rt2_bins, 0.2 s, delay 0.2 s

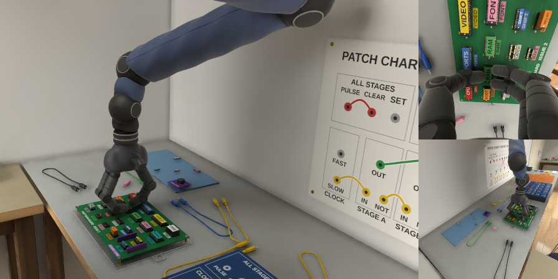R 525 -261 26, 0 0 -100, -73 68 0, 9, tips 0 -17 158, 15 15 159, -15 15 159. Camera -346 -635 507, 94 18 -30, 20 -98 4

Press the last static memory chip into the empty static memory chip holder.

0 128 128 125 128 128 128 255 128 128 128 128 128 128 128 128 128
